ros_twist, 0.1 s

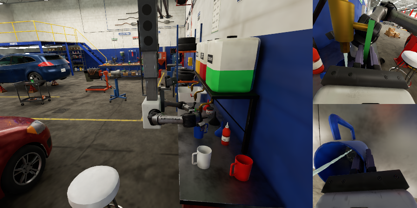R 506 -111 153, 36 20 -91, 39 -92 -4, 11. L 440 -39 273, 10 -98 14, -99 -10 -3, 12. Camera 225 -1542 931, -11 93 -34, 99 11 -4

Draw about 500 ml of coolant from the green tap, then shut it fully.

right_twist: {linear: {x: 0.000, y: 0.000, z: 0.000}, angular: {x: 0.00, y: 0.00, z: 0.00}}
right_gripper: {position: 0.000}
left_twist: {linear: {x: 0.000, y: 0.000, z: 0.000}, angular: {x: 0.00, y: 0.00, z: 0.00}}
left_gripper: {position: 0.000}
